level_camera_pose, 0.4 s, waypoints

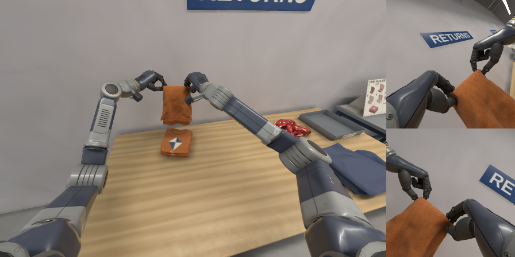R -21 254 604, -35 64 68, -29 -77 57, 2, tips 16 39 124, 27 56 126, 8 56 129, -10 43 56, -22 42 51. L -146 254 617, 49 64 59, -40 77 -50, 1, tips 15 -37 124, 25 -54 126, 6 -52 126, -10 -43 56, -22 -42 51. Base. Head 0 40. Camera 1465, 0 65 76, 100 0 0
R495564401465564568471423557002t500500500i500500500m500500500r500500500l500500500 L463563404549564559460577450001t500500500i500500500m500500500r500500500l500500500 B500500500 E500500

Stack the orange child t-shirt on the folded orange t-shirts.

R495563401465564569471423557000t505540477i493479490m496473483l501499500 L463563404549564559460577450000t506459477i493524488m499521486l501501501
